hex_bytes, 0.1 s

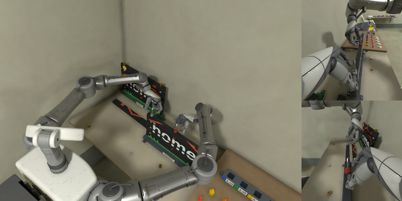R 203 1007 840, -44 86 -24, -48 0 88, 15, tips 16 29 122, 18 73 123, 7 47 79, -11 44 71. L 55 998 968, -10 86 -49, -98 0 20, 21, tips 15 -24 123, 18 -75 124, 7 -47 80, -11 -43 71. Base. Camera 1270, 3 68 74, 100 -4 0

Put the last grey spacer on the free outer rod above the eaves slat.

7F57FA7577E180982FDB18008008008008008008007FE8158008008007FA7F879B800800800D19800800800800800800800800800800800800800800800
